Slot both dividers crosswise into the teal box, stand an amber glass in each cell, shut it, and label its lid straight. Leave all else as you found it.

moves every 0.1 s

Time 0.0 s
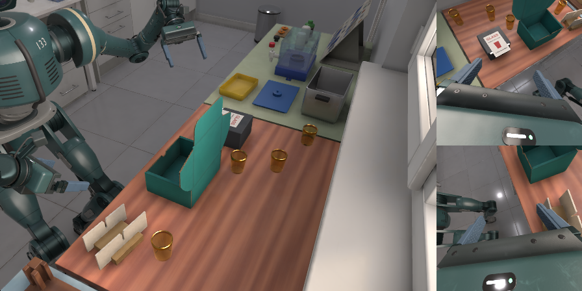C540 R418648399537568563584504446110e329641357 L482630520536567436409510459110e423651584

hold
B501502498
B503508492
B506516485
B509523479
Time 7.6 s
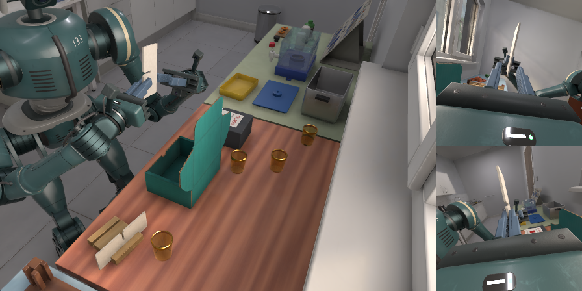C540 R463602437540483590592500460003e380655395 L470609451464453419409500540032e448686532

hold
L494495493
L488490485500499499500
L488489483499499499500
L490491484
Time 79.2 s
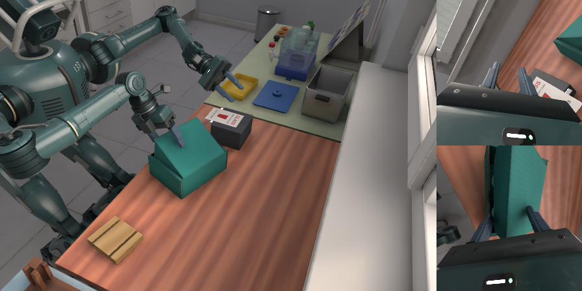C540 R475659443545589497581458460071e405621386 L521639482566531431448585488040e456618589

R498501501503498508500
R497501502504498509507
R496502502504498510500
R495501502503498510512
R495501503503498509500
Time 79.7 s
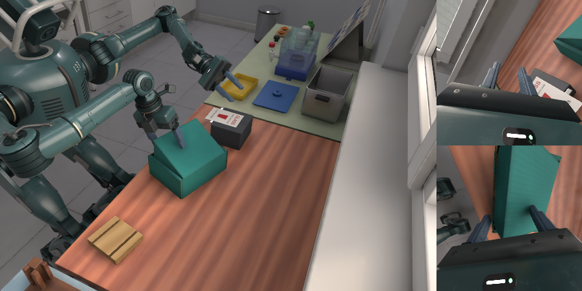C540 R473659444531595503588473460086e406622388 L521639482566531431448585488040e456618589

R497501502503499505500
hold
hold
R499501501500500501500
hold
R498505501
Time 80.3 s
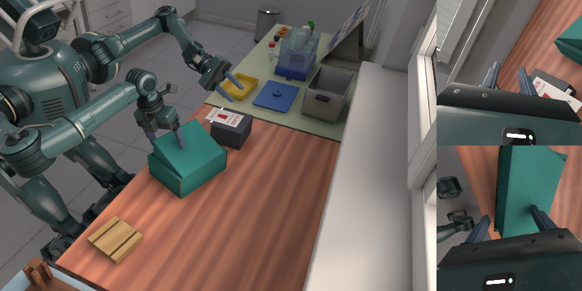C540 R473659444527596506589478460087e407622388 L521639482566531431448585488040e456618589

R497511503
R497515503
R498516502
R498514502500500501500
R499514501
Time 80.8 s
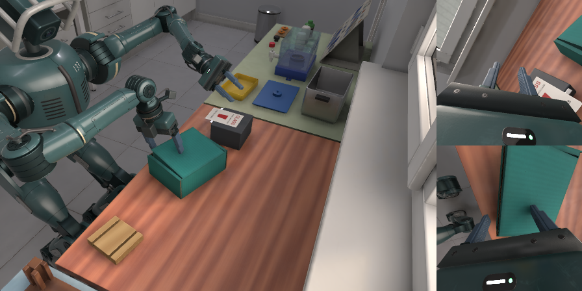C540 R472664445527596505589478461086e407625388 L521638482566531431448585488040e456618589

R499513501
R500512500
R500508500
hold
hold
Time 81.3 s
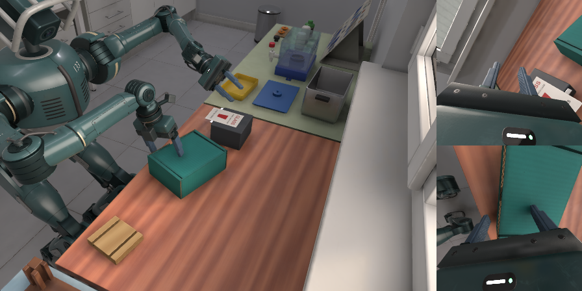C540 R471667445528596505589476461086e407626387 L521638482566530431448585488040e456618589

R499494500
R499480498501501502500
R497468488503505500500
R493468476504510500500
R490477465505514499500
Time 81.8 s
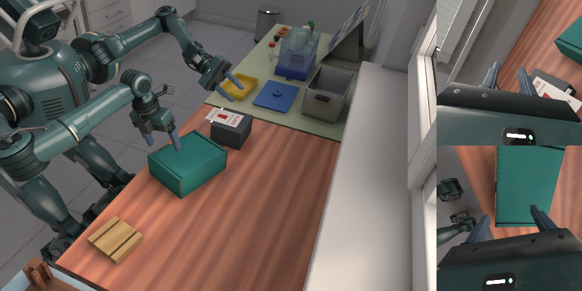C540 R470657440527596506586479453086e403622385 L521639482566531431448585488040e456619589

R489485460505516498460
R488488458505517498460
R488489458506517498460
R488489457506517498460
R488490457505517499460e470499483
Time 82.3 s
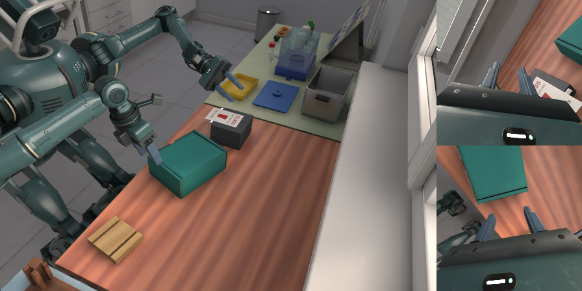C540 R464649417533594507566483427056e388623372 L521639482566531431448585488040e456618589

R488489457505518499460
R488489458506517498460
R488490458505516498462
R489491462504515498500
R494494477503510499500
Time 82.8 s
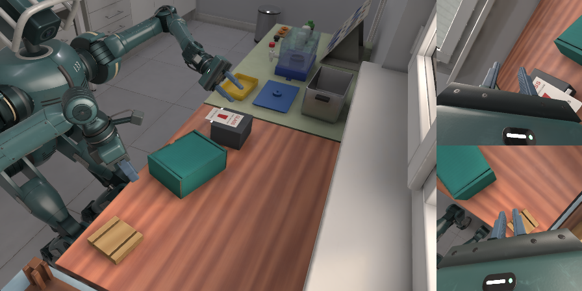C540 R458644394538592506539489409011e373623365 L521639482566531431448585488040e456618589

hold
hold
hold
B499500501
R500500500 B495501509
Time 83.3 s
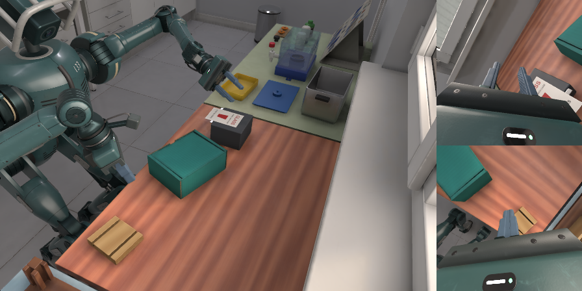C540 R457643393538592506537490407000e372623365 L521639482566531431448585488040e456618590

B487502524
B477504540
B469505554
B463505563
B461505567
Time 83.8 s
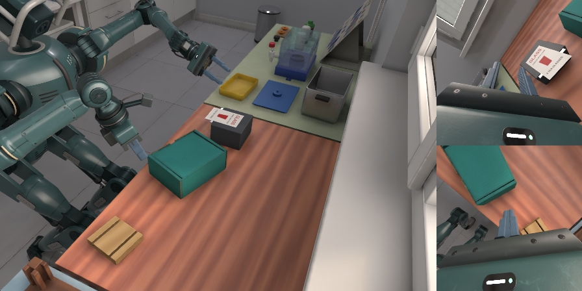C540 R461643416537592512551490415000e382623375 L510639515576531443451584480040e429618611

B461505566
B465505561
B471504551
B479503538
B488502521
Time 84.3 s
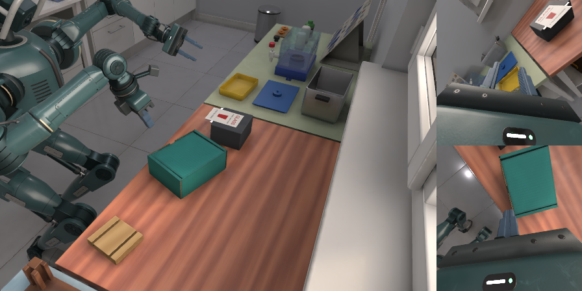C540 R460643448534592519568490427000e391623391 L487638555586530460456585470040e387618631

hold
hold
hold
hold
hold
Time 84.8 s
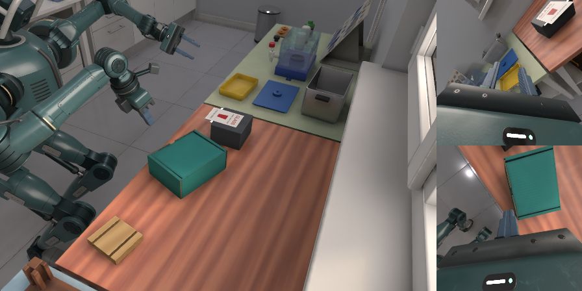C540 R460643450533592519569490428000e392623392 L486639556587531461456585469040e385618632

hold
L502506486505502499500
L505513470510504499500
L507518458513505498500
L508520454514506497500e535487469
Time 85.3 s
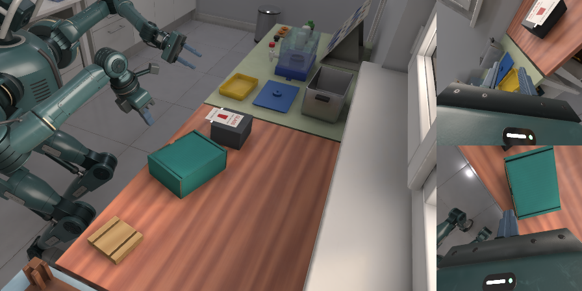C540 R460643450533592519569490428000e392623392 L488645543585535460457589485040e394616626

L508521451514506497500
L507522450513505497500
L507522451511504497500
L507522452510504497500e531500457
L506522451508503497500e528502455
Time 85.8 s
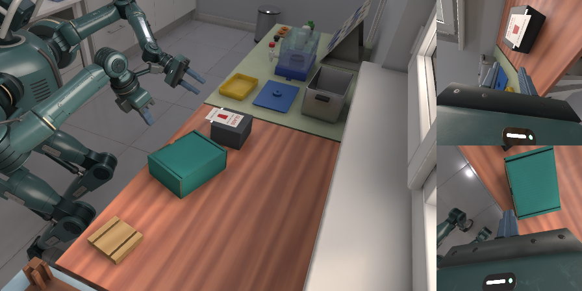C540 R460643450533592519569490428000e392623392 L493657516583539461461592509040e413613605

L505521452506502496500e525507456
L504517462504501497500
L503512473503501498500
L502507483501501498500
L502505490
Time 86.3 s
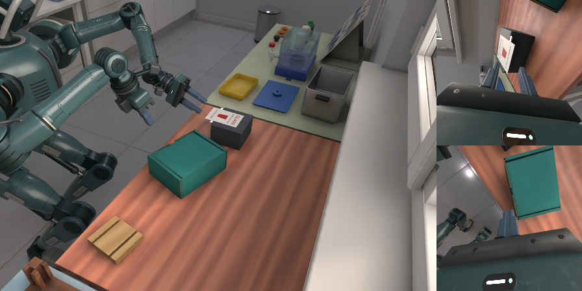C540 R460643450533592519569490428000e392623392 L495664500584537461466593515040e423617588

hold
L500501499
hold
L500500500501500500500
hold
hold
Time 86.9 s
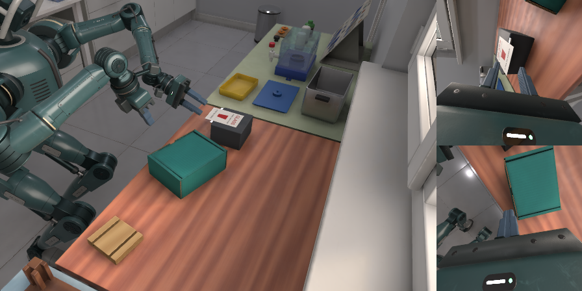C540 R460643450533592519569490428000e392623392 L495665499584537462466593516040e423617586

L507501497
L513501493
L513501492500501500500
L511500494
L511500495
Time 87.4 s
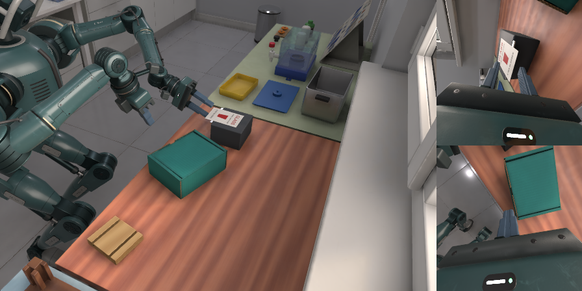C540 R460643450533592519569490428000e392623392 L501665496584537461466593516040e425618583

L510500495e502500491
L506500497e501499494
Le500499498
hold
L500500500500500500460
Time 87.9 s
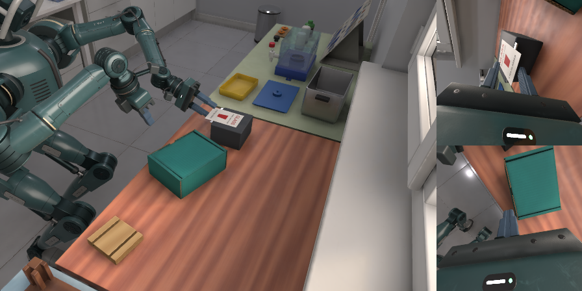C540 R460643450533592519569490428000e392623392 L503665495584537461466593516040e425618580

hold
hold
hold
hold
hold
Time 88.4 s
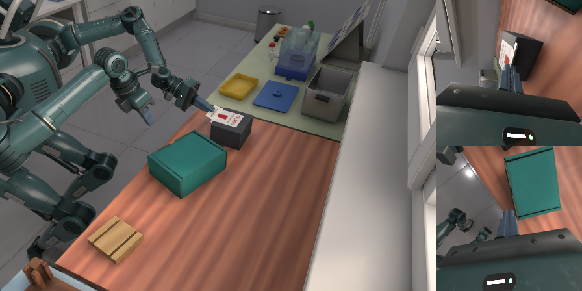C540 R460643450533592519569490428000e392623392 L503665495584537461466593516000e425618580

R501500499 L500498500
R506502492501503500500 L499487500
R512505485502505500500 L499472500
R514506481502506500500 L498463500e492474499
R516507480502507500500 L498461496500501500500e491473498
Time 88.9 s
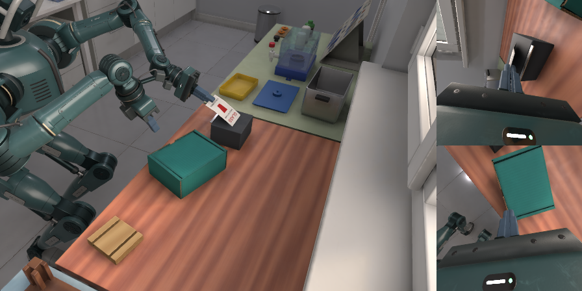C540 R465645443535592519563492423000e391625391 L503653495584537461466593516000e423611580

R518507478503508500500 L492468482499506499500e493480494
R518507477503508500500 L485477468499510497500
R519507477502508500500 L481488458499513497500
R518507477502508500500 L479495453499513497500
R517507478502507500500 L478500452500512498500e503501475
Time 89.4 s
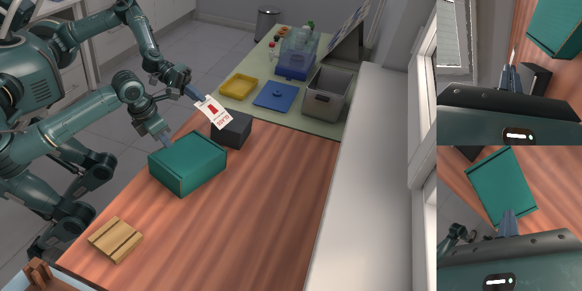C540 R475649431537591518551497414000e392627391 L494644475576533444474594521000e423607574

R516506479502507500500 L477501452501510500500
R514505483502506500500 L477501453501508502500
R512505486502505500500 L478503455501506503500
R508503490501503500500 L482503463501505502500e497498471
R504501494500502500500 L486502472500504502500e496497477
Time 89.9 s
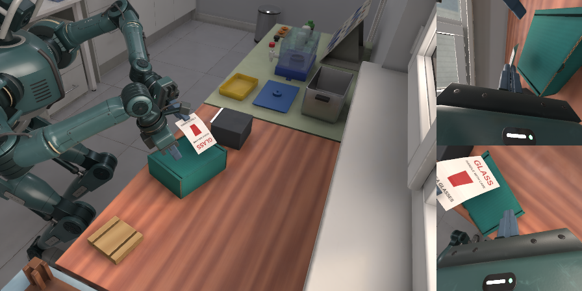C540 R482651423538591518543500410000e393628392 L483645451567537436474593526000e422606557

R502500498 L491501483500502501500
L495501490
L498500495500501500500
R500500500
hold
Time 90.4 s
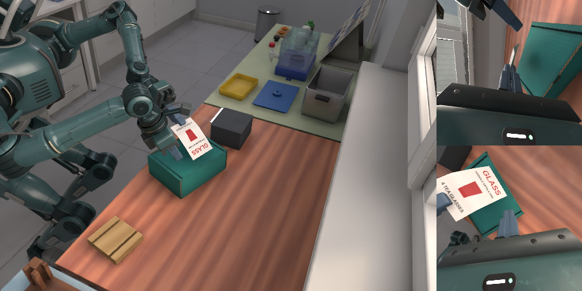C540 R482652423538591517542500409000e394628393 L481646447566537434474593526000e421605552

hold
L499508499
L497516499
L497519499500501500500
R501501502 L498517500
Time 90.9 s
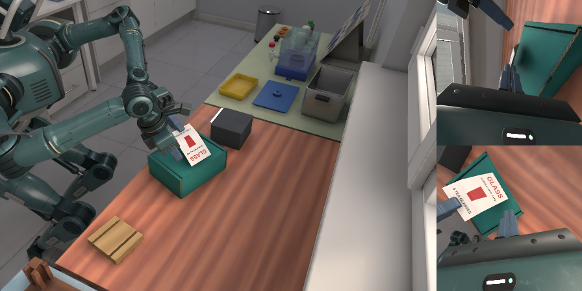C540 R482652423538591517542500409000e393628393 L480652447565537434474593527000e423609553

R509504510 L497515502
R517508518 L496513504
R522510523 L497511504
R522511523 L496512503
R520512521 L497513503
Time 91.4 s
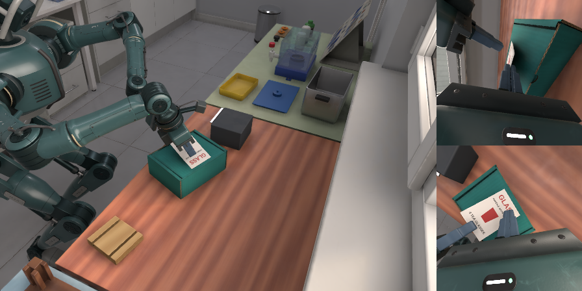C540 R492656433538591518543500409000e401628401 L478659449565537434474593526000e425615555

R517512518 L498512502
R510512511 L499507501
R505512505
R501513501
R500512501
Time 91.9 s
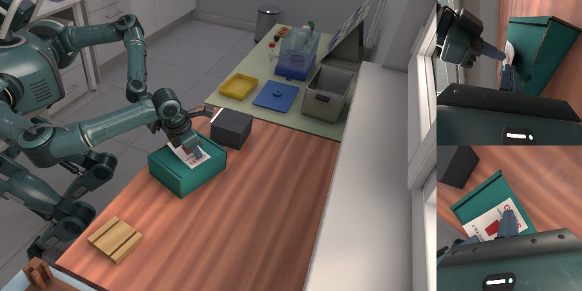C540 R495663437538591517542500409000e405631405 L477661449565537434474593526000e426618556

R500507500
R500504500501499500500
hold
R500504500500500500500
hold
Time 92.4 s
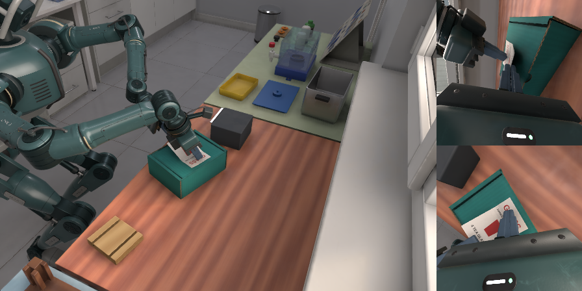C540 R495663438539590518543500410000e405632405 L477661449565537434474593526000e426618556

hold
L500500500500500500516
hold
hold
hold
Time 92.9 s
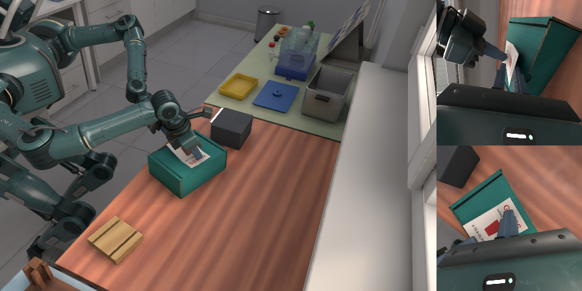C540 R495663438539590518543500410000e405632404 L477661449565537434474593526016e426618556

L499500502
L494499509500496500500e499494504
L491497517500492500534
L499493525500491500500
R500502500 L514487532500491500500
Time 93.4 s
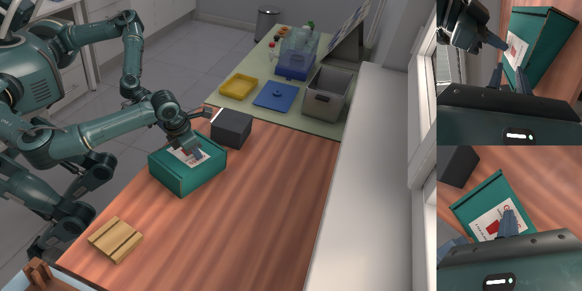C540 R495663438539590518543500410000e405632404 L476659458572537441472593523032e426615560

R497495503 L525483537500491500500
R492488508 L530480539500491500500e495484523
R486490514 L529480537500492501500
R483500517 L525482532500493500500
R488510512 L516491519500495500500
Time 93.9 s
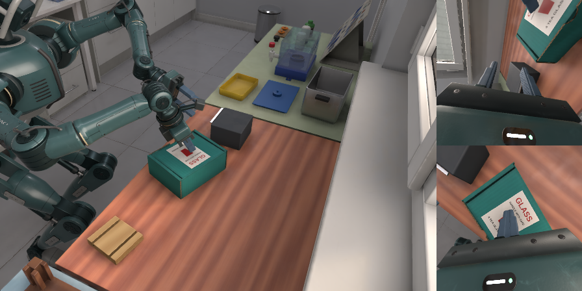C540 R489662444539590518543500410000e403631402 L490649477580537452468593519050e423608571

R495513505 L506497506
R499509501
R499502501
R496495503
R492488508
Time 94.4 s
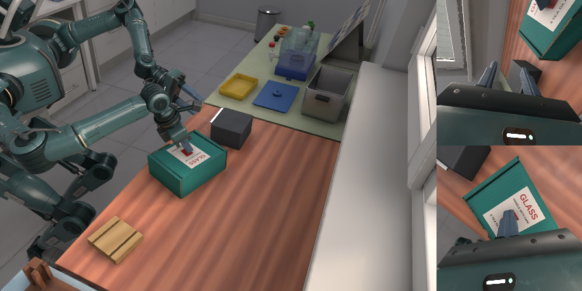C540 R488662445538591518543500410000e402632401 L491649477580537453468593519050e423608572

R487490514
R483500517
R488509512
R495513505
R499510501
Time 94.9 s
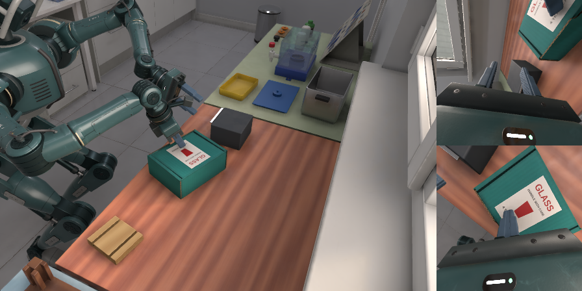C540 R482664451539590518543500410000e401632399 L491649477580537453468593519050e423608572

R500501500
R499489500
R498474498500500501540
R491463491
R482460483e486481489
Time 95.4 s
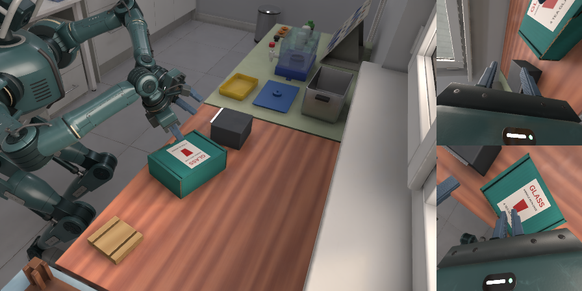C540 R479652448538591518543500410015e400628399 L491649477580537453468593519050e423608572

R475463476
R472467474
R474472475
R478476479
R487487488
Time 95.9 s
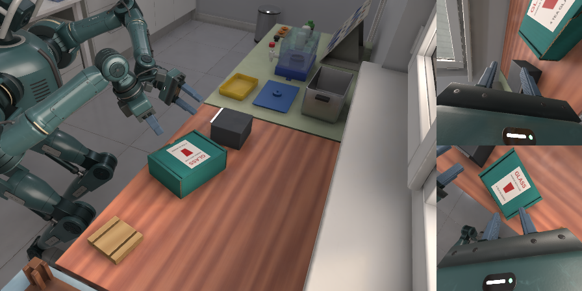C540 R466637435538591518543500410040e389622390 L491649477580537453468593519050e423608572

R496496496
hold
hold
hold
hold
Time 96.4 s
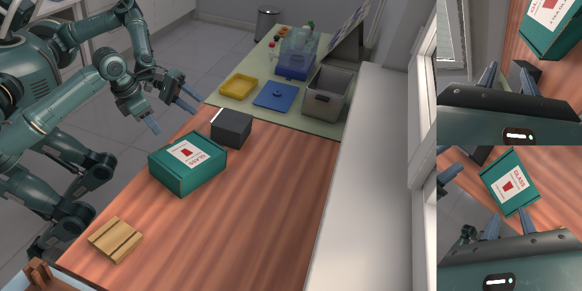C540 R466636435538591518543500410040e389622390 L491649477580537453468593519050e423608572

hold
hold
hold
hold
hold
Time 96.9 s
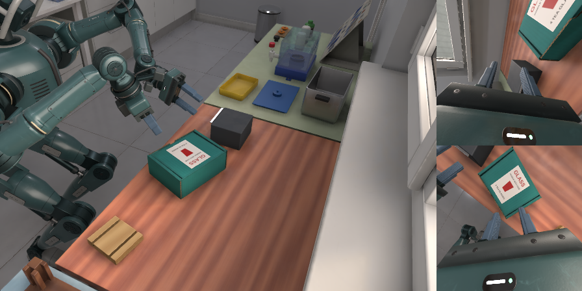C540 R466636435538591518543500410040e389622390 L491649477580537453468593519050e423608572

done
